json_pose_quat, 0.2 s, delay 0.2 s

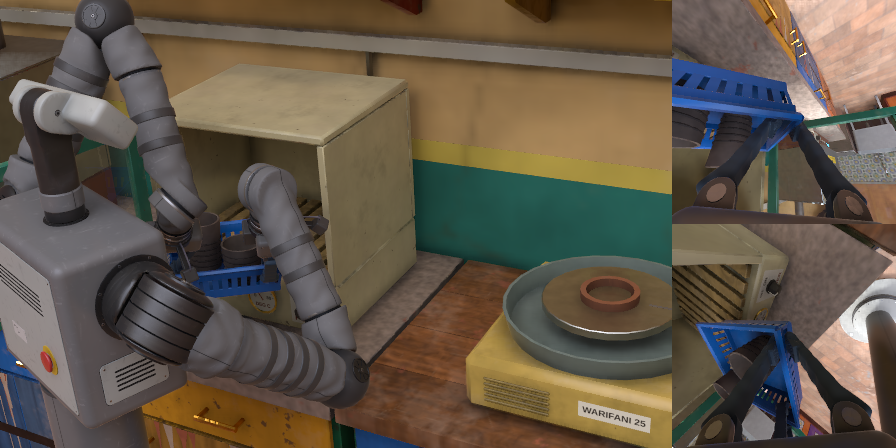R 404 61 214, 21 45 -87, -45 -75 -49, 3. L 257 190 219, 10 59 -80, -93 34 13, 5. Camera -501 -1396 1112, 53 73 -43, 78 -62 -8
{"right": {"position": [0.404, 0.061, 0.214], "rotation": [0.251, -0.933, 0.253, -0.044], "gripper": 0.003}, "left": {"position": [0.257, 0.190, 0.219], "rotation": [0.215, -0.526, 0.791, 0.227], "gripper": 0.005}}

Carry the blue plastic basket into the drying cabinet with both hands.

{"right": {"position": [0.463, 0.090, 0.228], "rotation": [0.254, -0.899, 0.347, -0.083], "gripper": 0.000}, "left": {"position": [0.349, 0.246, 0.228], "rotation": [0.230, -0.451, 0.832, 0.227], "gripper": 0.000}}
